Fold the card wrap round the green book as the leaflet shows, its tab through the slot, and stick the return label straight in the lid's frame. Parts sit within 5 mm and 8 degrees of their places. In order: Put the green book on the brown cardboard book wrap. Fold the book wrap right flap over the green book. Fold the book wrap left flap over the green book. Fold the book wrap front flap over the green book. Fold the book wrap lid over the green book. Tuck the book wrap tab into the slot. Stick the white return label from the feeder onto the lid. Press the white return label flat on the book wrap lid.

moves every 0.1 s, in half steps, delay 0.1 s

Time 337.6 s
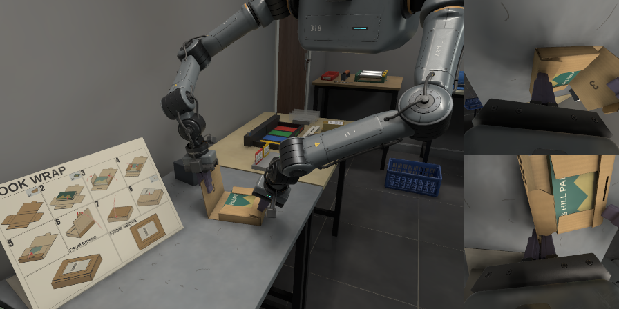C523 R483628486513599500596487475007e471532554 L524638476478582553410462522000e605549423

R535490490501498506500
R535490490503498508500
R537488490501498506500e498496478
R541488490500498504500e493486475
R543490490500498502500e495484470
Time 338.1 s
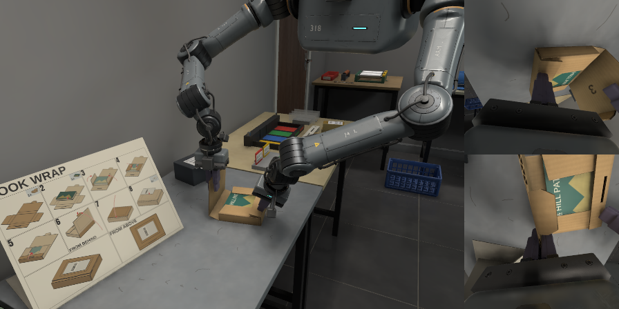C523 R488625485499600503597502474008e471531548 L524638476478582553410462522000e605550423

R547492487500498500500e497486468
R547496487500498498500e499488468
R549498489500498498500e501492470
R545502489500498496500e503496474
R537504492499498492500e501496486 L506524501
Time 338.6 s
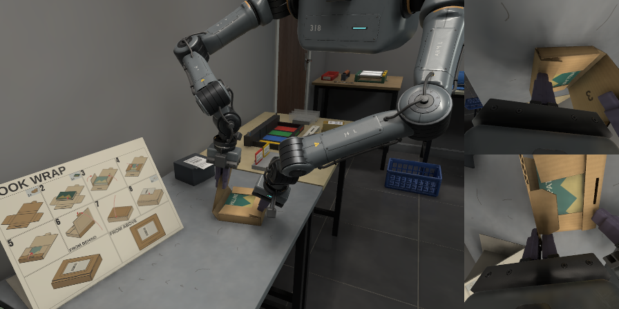C523 R495622483487599506596514475010e471528537 L524638476478582552410462522000e605549423

R527506493497498490500e498494496
R522508496
hold
hold
hold
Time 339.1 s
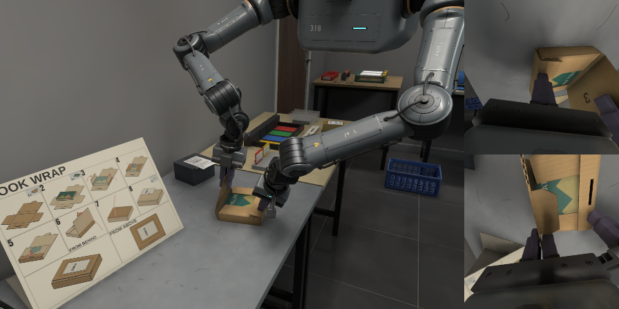C523 R497622483486599507596515475011e471526535 L524638476478582553410462522000e605549423

R524508496
R526506495497500486500e494492505
R527504493e492488503
R526504495497498486500e492490505
R524506496497498486500e495496509
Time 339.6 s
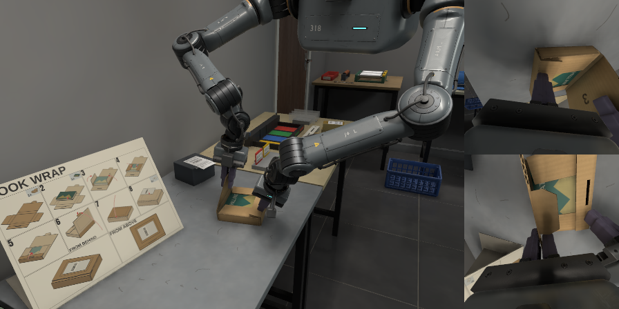C523 R498622482487599506596514475010e471524533 L524638476478582553410462522000e605550423

hold
hold
R514508499497500488540
R510510499497500488540
R508510499497498490540
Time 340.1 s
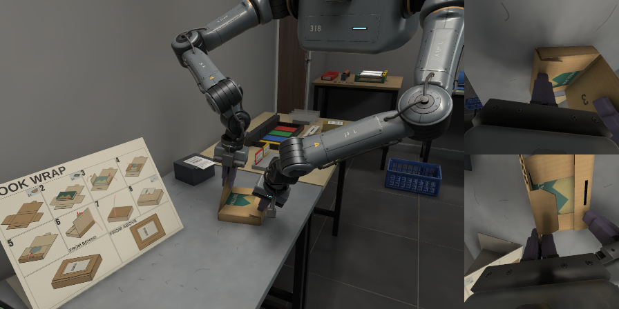C523 R498621482488599506596513475009e470524534 L524638476478582553410462522000e605550423

R506512499497498492540
R502514502497500492540
R494508505499500494540
R494502503500500496540
R500500502498500496540
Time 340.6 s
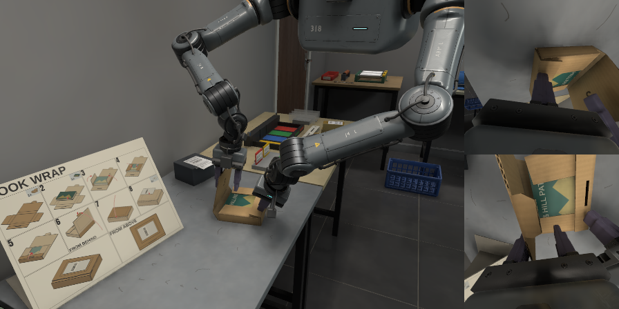C523 R498623482491599506596510475051e470524535 L524638476477582553410461522000e605550423

R511500507497500488540
R519502512494500479529
R528502517491500473500
R534502523491500471500
R541502524487500473500
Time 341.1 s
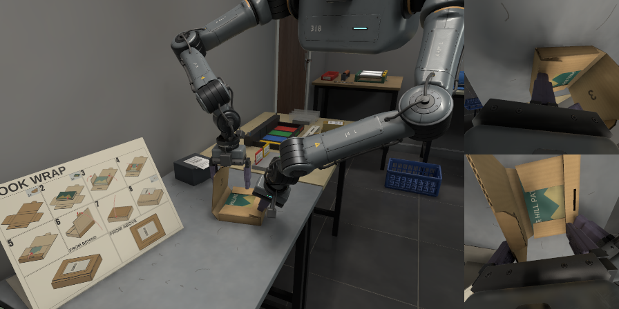C523 R503623485510600500596490475094e468524546 L524638476477582553410461522000e605550423

R543502528486502479500
R543506524485502489500
R542510516484502500500
R541518508487502507500
R536526502491504513500e512520497
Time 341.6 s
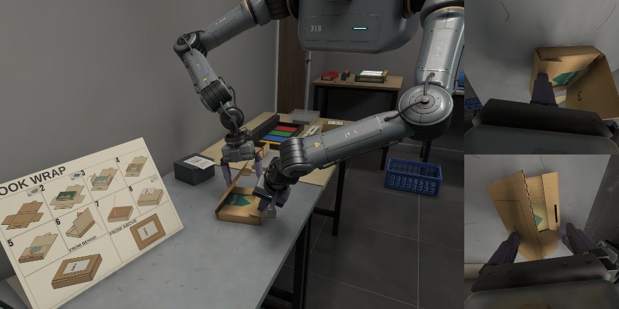C523 R514626490516598486595481476094e468527559 L524638476477582553410461522000e605550423

R530530499494502517500
R524530500498502516500
R518528500499502512500
R512524499501500510500
R506516501
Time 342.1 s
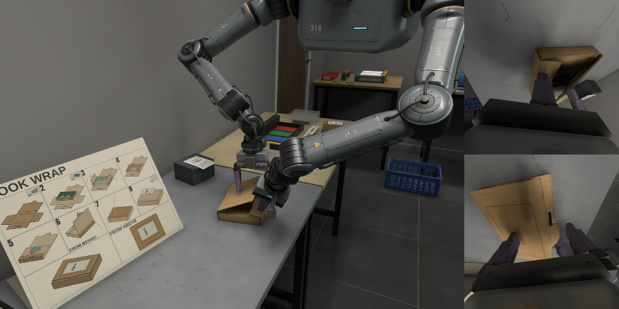C523 R520633489502599483597494475094e472533554 L524638476477582553410461522000e605549423

R504508502
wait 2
R500502502500500500460
R500502502500500500460
R500502502500500500460
hold
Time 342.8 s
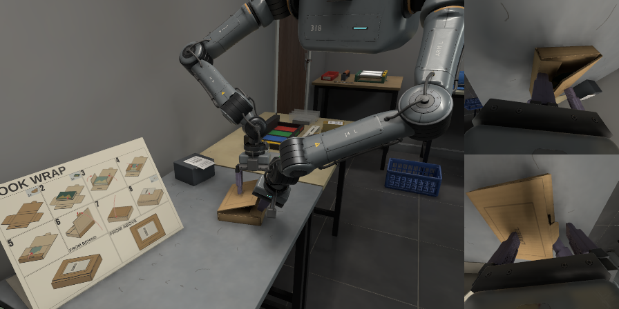C523 R521634489501599483597495475093e473534553 L524638476477582553410461522000e605549423

hold
R502500500500502498470
hold
hold
R500502502502500502500
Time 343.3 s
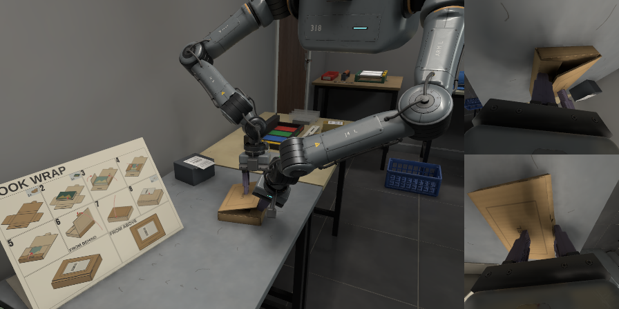C523 R521634489501599484597494475050e473534553 L524638476477582553410461522000e605549423

R500506502503500510500
R498508500504500520500
R498510502506500523500
R498508502506500523500
R496508502506500523500e525522451
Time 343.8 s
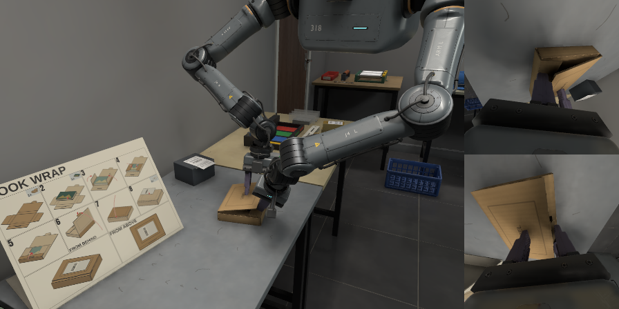C523 R521635489485598488596511475049e477539545 L524638476477582553410461522000e605549423

R494508503506500523500
R496506502503500512500
R500506502500500498500
R504504502
R508502499
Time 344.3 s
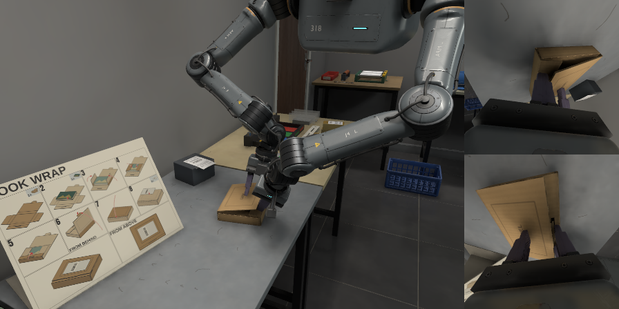C523 R520637489477597490595520475050e480541540 L524638476477582553410461522000e605550423

R514502499
R514502499
hold
hold
hold
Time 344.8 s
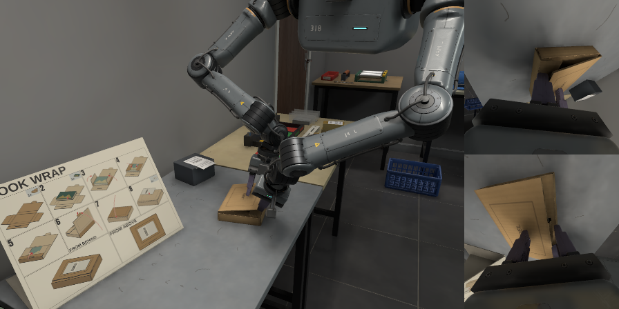C523 R522636489477597490595520475050e481542539 L524638476477582553410461522000e605550423

R506502501500500498479
hold
hold
hold
hold
hold
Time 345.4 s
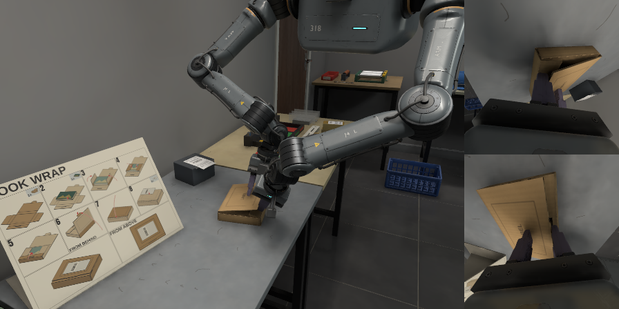C523 R522636489476597490595521476036e481542538 L524638476477582552410461522000e605550423

hold
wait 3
R506506501500500496504
hold
hold
hold
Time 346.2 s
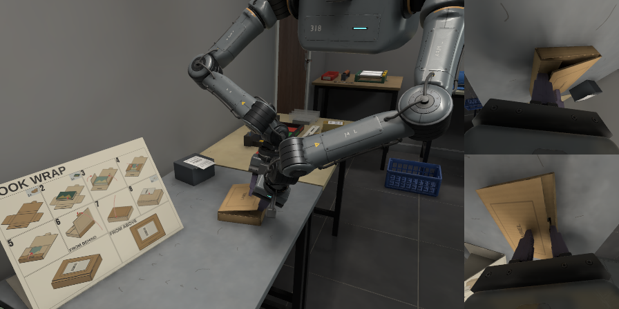C523 R522636489476597491595521476035e482543538 L524638476477582552410461522000e605550423

hold
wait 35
R506504501500500498500
R506500501503500506500
R506500501501500506500
R504504502498500498500
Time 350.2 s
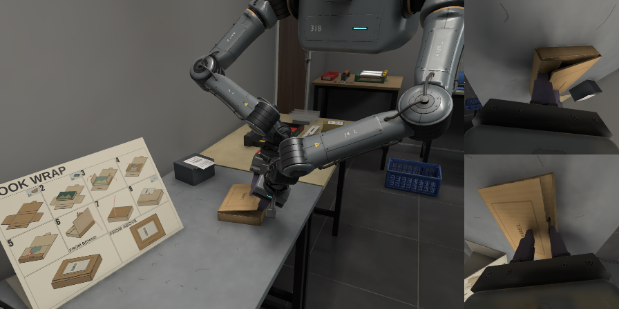C523 R523636489472596492594525476030e484544536 L524638476477582552411461522000e605550423

R502510504497500492500
R500512504499500490500
R502512504
R502512502499500494500
hold
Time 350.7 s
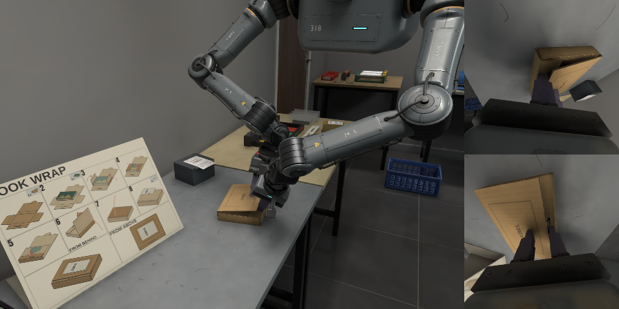C523 R522636489476597491595521476031e482543538 L524638476477582552410461522000e605550423

hold
hold
hold
R504510502497502492500 L514510501
R504512502497502488500 L522498498
R504516504497500488500 L534490495
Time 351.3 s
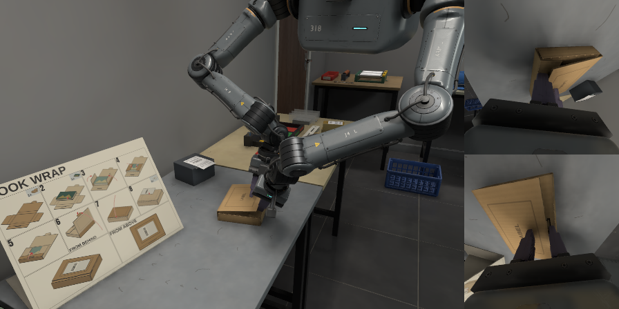C523 R523637489480597490595517475032e480542540 L525638476477583552410462522000e607550422

R500516504497500488500 L539482492
R500518502497500488500 L537476484
R500518502 L532472479e533482469
R500518502500500496500 L524470477
R500520502 L520472478
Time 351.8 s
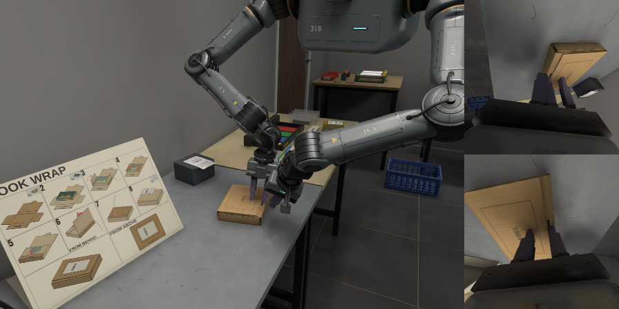C523 R523639489487598488596510475030e478540544 L534632472478583551410462522000e616547415

R500524504 L514474482
R500524504 L511476485
L507486491
hold
hold
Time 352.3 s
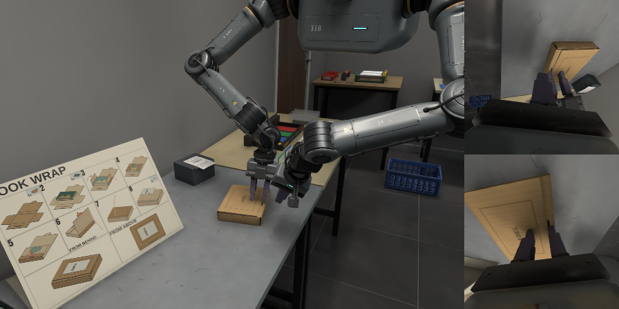C523 R523639489487598488596510475030e478540544 L537626468478583552410463522000e619544412

hold
hold
R500506502 L502494502
R500486502 L502484502
R500458502e488484501 L500478500
R500434500e483476494 L500474498
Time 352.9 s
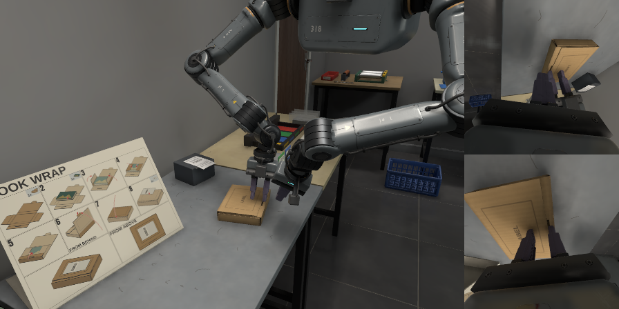C523 R523635489488598488596509475029e477539544 L537623468478583552410463522000e619544411

R500428498 L500472498
R500434498 L500474500
R500446500e486474479 L500480502
R500460500e483466470 L500486500
R500478500 L500492500
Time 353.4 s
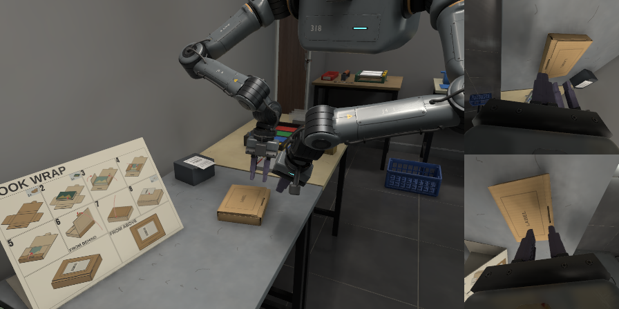C523 R523619489488598487596509475029e473532540 L537617468478583552410463522000e620541409

L500498500
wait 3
L500502500
hold
L498502500
L498502500
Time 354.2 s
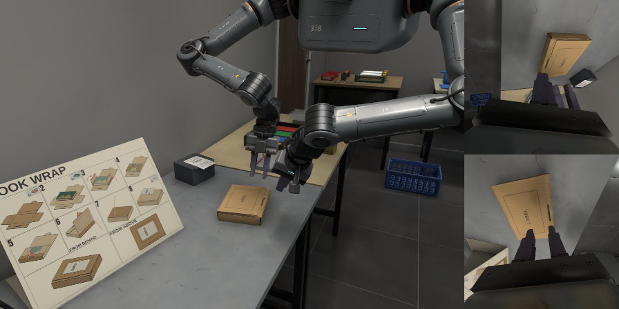C523 R523618489488598488596509475029e473531539 L537616468478583552410463522000e620541409

hold
hold
B499502497
B495507488
B490516475
B486524461
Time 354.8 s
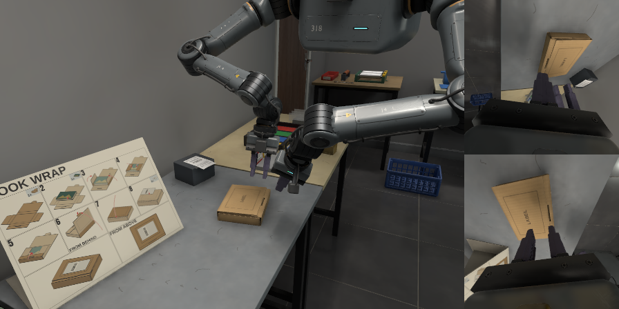C523 R524618490487598488596509473029e477531543 L537616469479583552410463524000e619541407

B482531450
B479538441
B476543433
B475546428
B474547426
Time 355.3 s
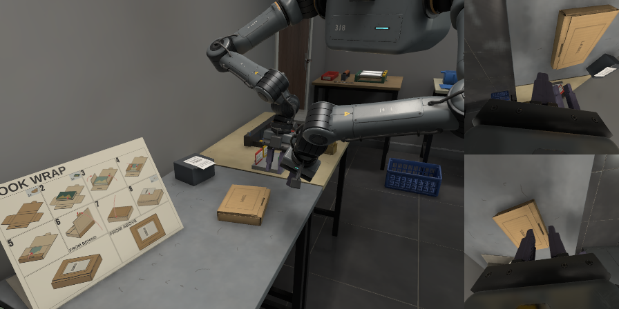C523 R541618500485598491588509453029e508531562 L549617477491583555418463543000e615541398

B474547426
B475545428
B477542433
B480538440
B483532450
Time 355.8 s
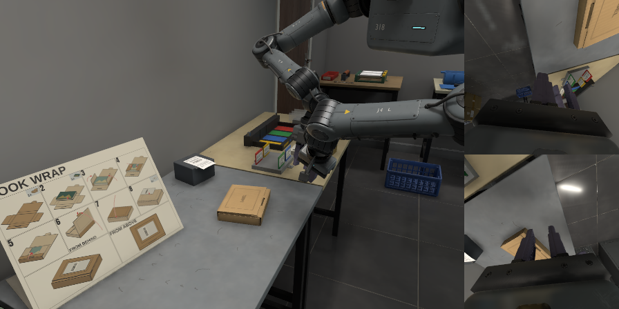C523 R564618507483598495572509431029e548531576 L566617482507583556432463563000e608541389

B486524461
B490516473
B495508487
hold
hold
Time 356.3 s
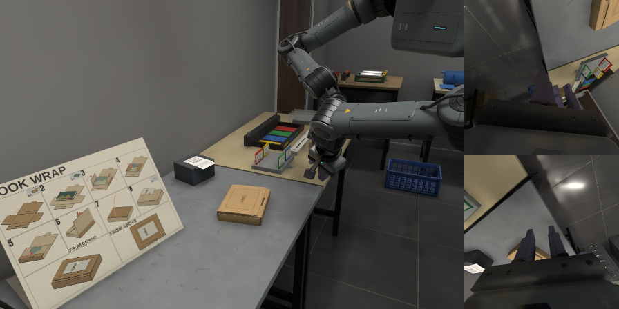C523 R574618508483598497564509423029e562531577 L573617483513583555439463570000e605541387

hold
hold
hold
hold
R474498505507498505507e480478478 L483494496494492503500
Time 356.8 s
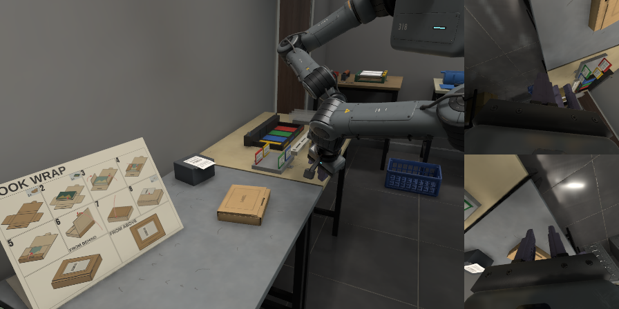C523 R573618508483598497564509424029e561531578 L572617483512583555439463570000e605541387

R445494510515498513500e457456456 L463488490488482505500
R415488515522498518500e447438435 L442480484483474510500
R398488520526496519500e450428423 L432476481481468512500
R392490523528496521500e456424418 L430476481481464514500
R390490525528496521500e470438425 L432478479483464514500
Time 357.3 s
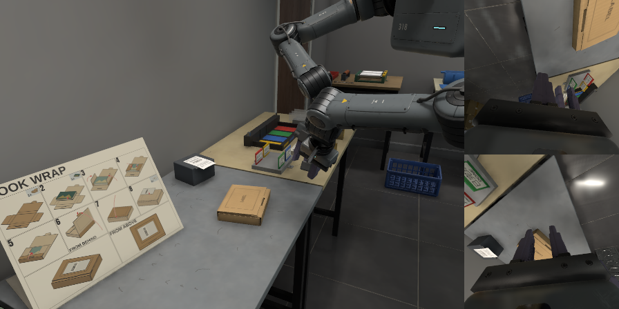C523 R553616512469594514563531429036e549515560 L559612479495590544428466560000e602538387

R392494527528496521500e485468447 L438484480485466514500
R396500529526496519500e494490464 L442490482487468515500
R401506532524498516500e499500472 L446496485489472515500
R403510532522498514500e502504476 L448500485491474513500
R405514534520498514500 L452506485493476513500
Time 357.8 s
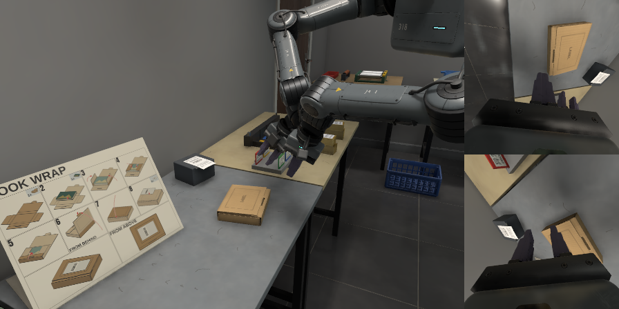C523 R524616520453582534557557442036e548511549 L543609475472592528417462541000e599537390

R409516535518496514500 L456508486495478515500
R411518535518496514500 L459510488495478515500
R409518535517498512500 L457508488495478515500
R409516533517498512500e515540484 L456508486497478514500
R413516531517498512500e519550490 L460508486497478514500
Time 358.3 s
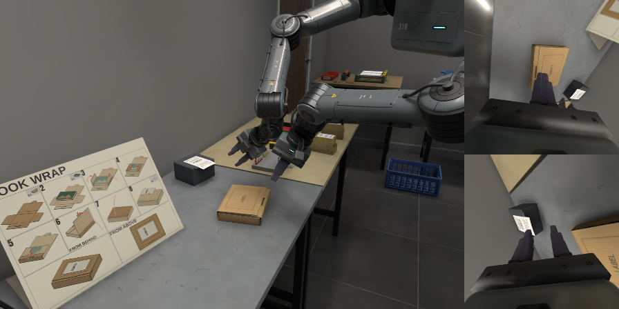C523 R498620529443568546550573454036e550517544 L530611471455588516415453525000e599539393

R434516527515498511500e519542486 L469506489499484512500
R454510519511498507500 L477504494499490510500
R473506509 L487502495499494506500
R488506505502500502500 L494500499500496502500
L498500500
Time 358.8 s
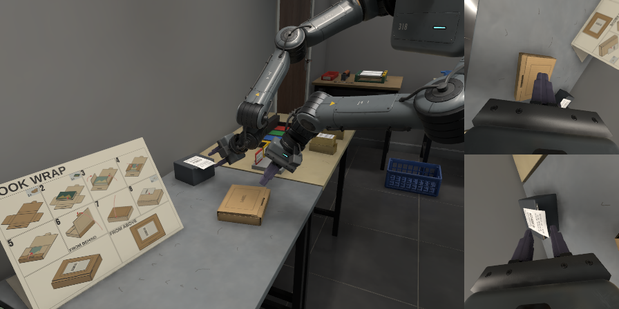C523 R484622535438559552546581463036e553524540 L524612469447584509417446515000e599540394

hold
hold
hold
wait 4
R490510505498500500500 L500498500
R481522512e509518507
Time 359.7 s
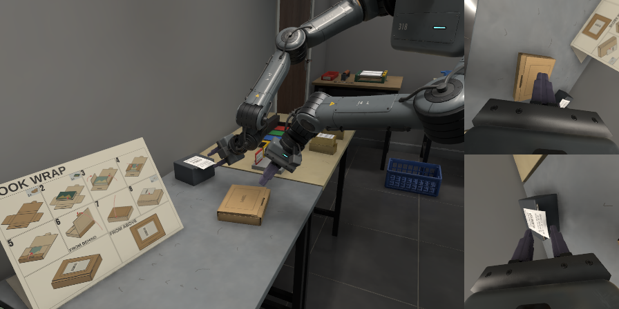C523 R484623535438559552545581463036e554524540 L524612469446584509417446515000e599540394

R478524518
R480520518
R481512514
R485508512
R491504507
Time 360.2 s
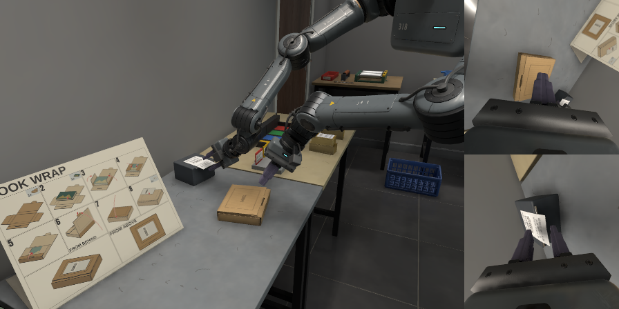C523 R478628540438559552545581462036e556529540 L524612469446584509417446515000e599540394

R496502502
hold
hold
R500500500500500500464
hold
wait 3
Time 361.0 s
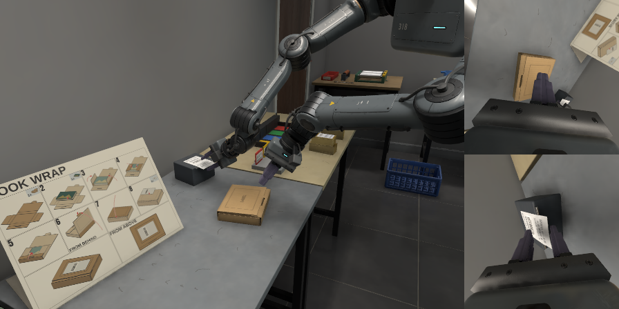C523 R477628540438559552545581462034e556529539 L524612469446584509417446515000e598540394

hold
hold
hold
R498498500498500500500
R494484505495500494500
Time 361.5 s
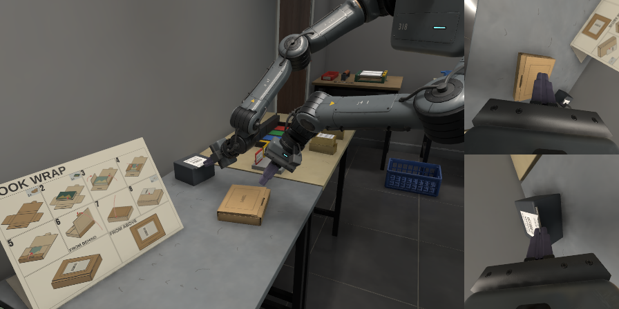C523 R477628540438559552545581462000e556529540 L524612469446584509417446515000e598540394

R491468509491500491500
R480458516489500489500
R476458521488500485500
R478452518486500485500
R474450523486500485500
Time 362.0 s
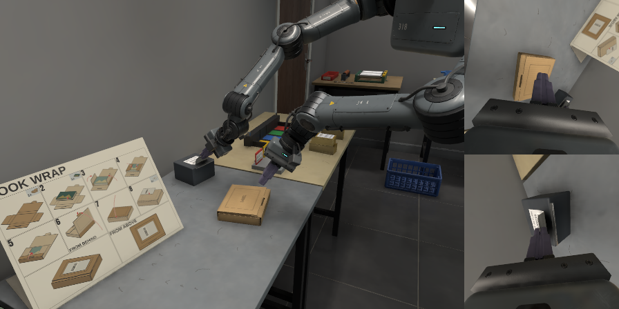C523 R473619544445570546554572455000e549516552 L524612469446584509417446515000e599540394

R472450521488500485500
R476452519488500485500
R481454514489500489500
R487456511491500491500e492462519
R493464509495500494500
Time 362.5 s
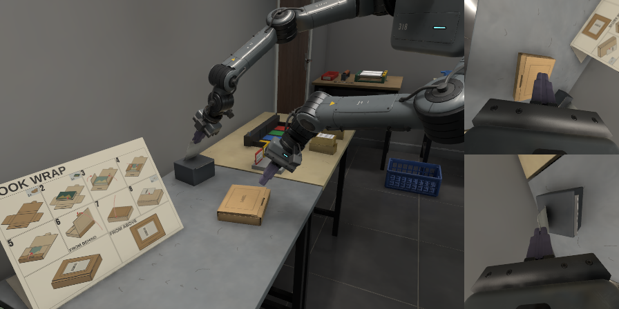C523 R467606549454581538562559448000e547505560 L523612469446584509417446515000e599540394

R496470502
R498482500
R500490500
hold
hold
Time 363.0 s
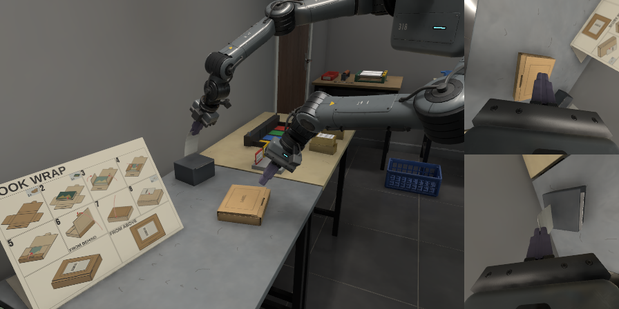C523 R467600549456582537563558448000e546502562 L524612469446584509417446515000e599540394

hold
R508502483500486498500
R516502464500468498500
R527502447500454498500 L500500502
R536502434498446500500 L498500502500502500500
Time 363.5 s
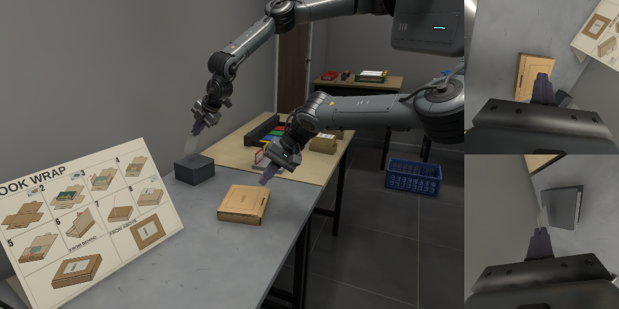C523 R469600544451582529571557458000e547499567 L524612469446584509417446515000e598540394

R539504428498442500500
R539506428500440500500e510492541
R539508426500440500500e512504541 L500500500
R541508428500440500500e512508535 L500500502
R541508428500438500500
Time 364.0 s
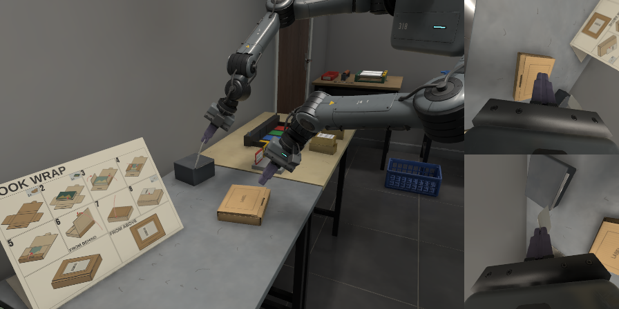C523 R480602524443582499582557502000e549497577 L523612469447584510417446515000e598540394

R541510428498438500500e508510519
R543512427498440500500 L498500500
R545514427500440500500e505514506
R545514427500440500500e502518498
R545516429500440500500
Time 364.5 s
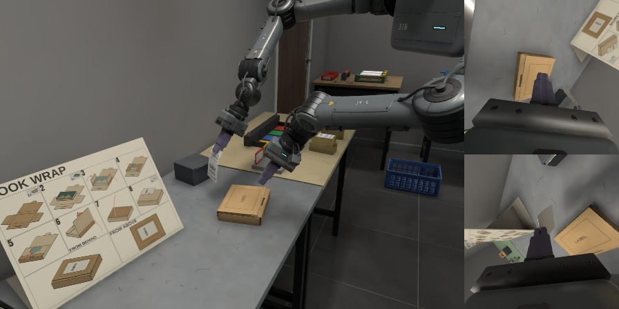C523 R491605504453582468568557547000e550500579 L523612469447584510417446515000e598540394

R545518433500442500500
R542516437500446500500
R541516444500450500500e498522478
R535516450498456500500e498522476
R532520461498462500500
